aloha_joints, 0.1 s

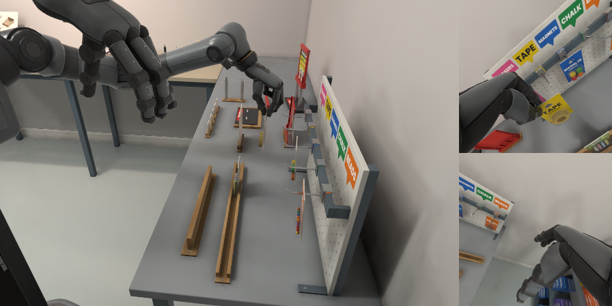R joints 96 42 -48 88 -112 102 -121, 540 22 486, 0 0 -100, 100 0 0, 96, tips 17 -13 122, 29 106 123, 6 107 125, -18 107 121. L joints 13 63 7 96 53 -73 19, 589 534 261, 5 -1 -100, -97 -22 -5, 0, tips 17 -39 123, 24 -53 125, 6 -54 124, -14 -42 56. Torso joints 751. Base. Camera 809 -277 638, -32 78 -53, 92 39 1
[0.226, 1.095, 0.123, 1.676, 0.921, -1.279, 0.330, 0.00, 0.017, -0.039, 0.123, 0.024, -0.053, 0.125, 0.006, -0.054, 0.124, -0.014, -0.042, 0.056, 1.684, 0.738, -0.842, 1.533, -1.961, 1.788, -2.113, 1.00, 0.017, -0.013, 0.122, 0.029, 0.106, 0.123, 0.006, 0.107, 0.125, -0.018, 0.107, 0.121, 0.751, 0.000, 0.000, 0.000]

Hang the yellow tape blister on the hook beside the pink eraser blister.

[0.298, 1.076, 0.063, 1.657, 0.905, -1.260, 0.329, 0.00, 0.018, -0.049, 0.120, 0.023, -0.047, 0.123, 0.006, -0.051, 0.123, -0.013, -0.043, 0.056, 1.685, 0.738, -0.841, 1.534, -1.961, 1.789, -2.112, 1.00, 0.017, -0.013, 0.122, 0.029, 0.106, 0.124, 0.006, 0.107, 0.125, -0.018, 0.107, 0.121, 0.751, 0.000, 0.000, 0.000]
